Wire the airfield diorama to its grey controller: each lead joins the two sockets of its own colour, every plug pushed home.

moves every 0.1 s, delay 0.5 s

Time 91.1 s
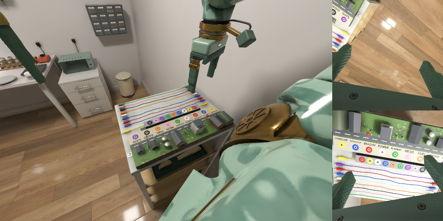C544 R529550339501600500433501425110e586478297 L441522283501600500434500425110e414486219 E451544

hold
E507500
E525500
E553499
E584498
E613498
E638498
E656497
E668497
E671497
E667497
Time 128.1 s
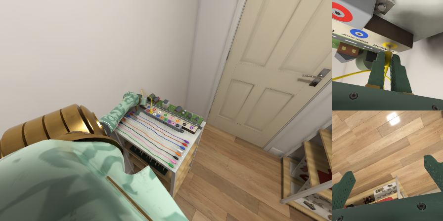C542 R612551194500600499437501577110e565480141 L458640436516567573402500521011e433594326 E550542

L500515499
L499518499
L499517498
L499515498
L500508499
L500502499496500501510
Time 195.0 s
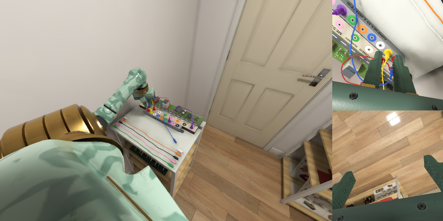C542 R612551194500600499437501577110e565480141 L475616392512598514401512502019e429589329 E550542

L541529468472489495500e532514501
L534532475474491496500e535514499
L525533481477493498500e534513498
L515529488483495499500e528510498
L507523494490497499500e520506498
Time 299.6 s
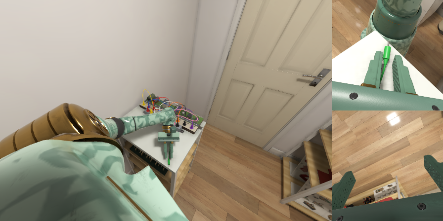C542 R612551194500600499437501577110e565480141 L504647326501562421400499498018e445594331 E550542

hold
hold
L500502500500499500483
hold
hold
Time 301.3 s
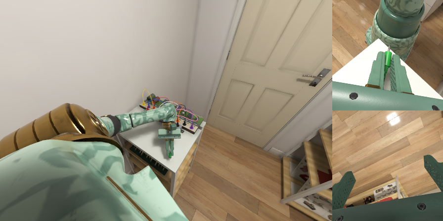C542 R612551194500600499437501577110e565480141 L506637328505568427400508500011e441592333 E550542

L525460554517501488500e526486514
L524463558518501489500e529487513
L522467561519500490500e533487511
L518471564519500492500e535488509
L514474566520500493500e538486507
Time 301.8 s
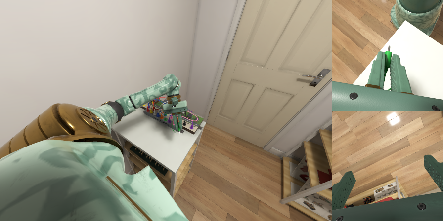C542 R612551194500600499437501577110e565480141 L518611350521582446406532511011e444581342 E550542

L509479569521500495500e540485505
L503483571521500496500
L496491571521500498500
L487499568522500499500
L473514548522500501500
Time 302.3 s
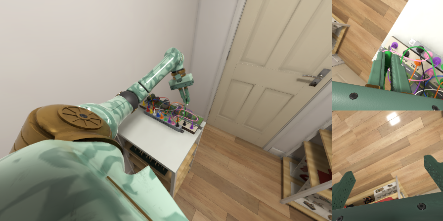C542 R612551194500600499437501577110e565480141 L529593381536589473413543525011e460573348 E550542

L461528523522501502500
L460537493521502502500
L465538472519502502500
L470539460518503503500e439552458
L473542457518504504500e447547451
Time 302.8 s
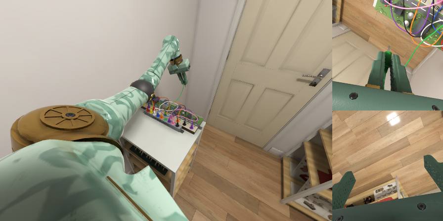C542 R612551194500600499437501577110e564480141 L527587416541591505416536539011e476563351 E550542

L475547460517504504500e456541446
L477550465515504503500e465534444
L482549473510503502500
L487545480
L493537488
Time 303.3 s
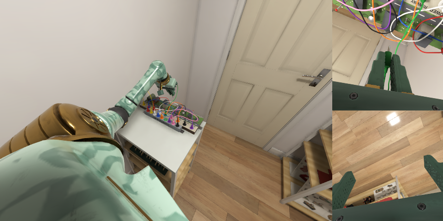C542 R612551194500600499437501577110e565480141 L509606408538585536416515552011e449586339 E550542

L496529494
L498517497
L499506499
hold
hold
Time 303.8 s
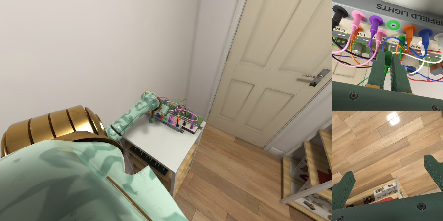C542 R612551194500600499437501577110e565480141 L500630394537578550418502557011e432602315 E550542

hold
hold
L501499500
hold
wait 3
L499502500
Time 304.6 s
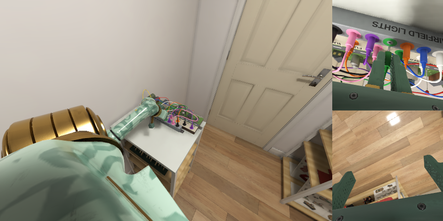C542 R612551194500600499437501577110e565480141 L499636393537579550418502557011e432604311 E550542

L499505501
L499508500
L500508500
L500506499
hold
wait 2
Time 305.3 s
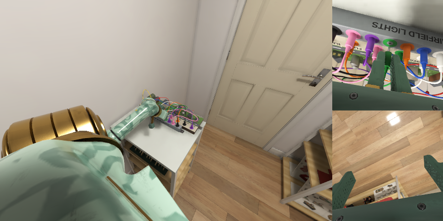C542 R612551194500600499437501577110e565480141 L499636393537579550418502557011e432604311 E550542

L500506500
L500510500
L499514499
L499517499
L498517499
L499512499
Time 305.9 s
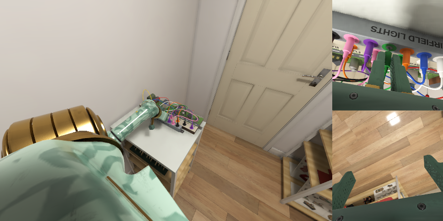C542 R612551194500600499437501577110e565480141 L499638393537578550418502557011e432604310 E550542

L499505499
L500499500497500502510
L500497500498500502507
hold
hold
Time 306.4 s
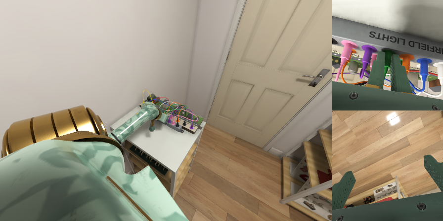C542 R612551194500600499437500577110e565480142 L499641394538577552418502557011e432605310 E550542

hold
hold
L495489494
L489478486
L483467477e479495488
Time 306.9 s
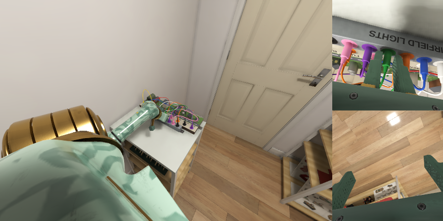C542 R612551194500600499437501577110e565480141 L499640393536578550418501557018e433605310 E550542

L478462472e475493485
L474461468
L472463467500500500540
L474469469500500500540
L477476473499500500540
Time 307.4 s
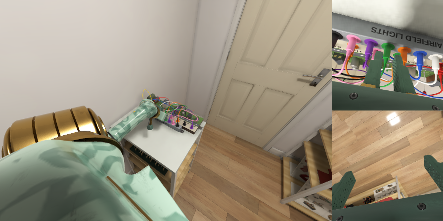C542 R612551194500600499437501577110e565480141 L496635389536579550418501557018e430604309 E550542

L481484479499500500540
L486489485500500500540
L492494491500500500519
hold
hold
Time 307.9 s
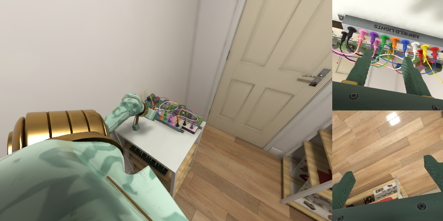C542 R612551194500600499437501577110e565480141 L484616373537578550418501557058e415598300 E550542

hold
hold
hold
hold
hold
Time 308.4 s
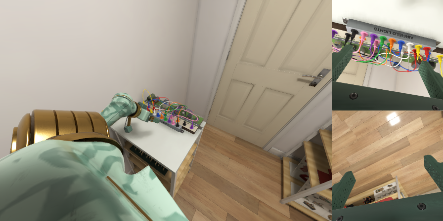C542 R612551194500600499437501577110e565480141 L479612368537578550418502557106e409595294 E550542

hold
hold
hold
hold
hold
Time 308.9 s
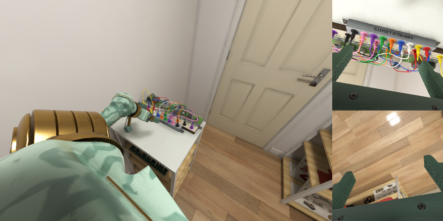C542 R612551194500600499437501577110e565480141 L479612368537579550418502557106e409595294 E550542

hold
hold
hold
hold
hold
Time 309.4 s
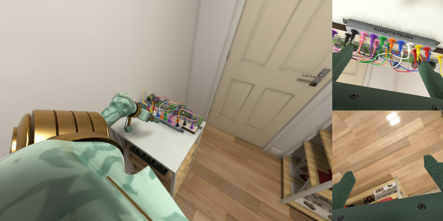C542 R612551194500600499437501577110e565480141 L479612368537579550418502557106e409595294 E550542

done
